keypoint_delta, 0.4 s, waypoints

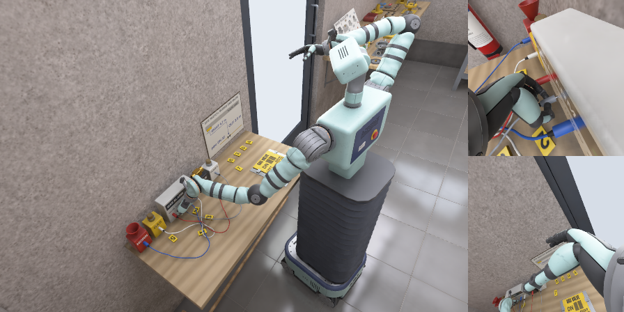R 216 594 1258, -84 23 -48, -46 16 87, 81, tips 13 -10 103, 18 89 104, 3 90 105. L -387 1149 889, -24 88 41, 51 -25 82, 1, tips 12 -29 90, 16 -46 92, 6 -38 53. Base. Camera 1186, -8 67 73, 99 11 0

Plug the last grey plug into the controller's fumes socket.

R501500500 L494499508497500496502498503t507477484i505522482m500500500 B500500500
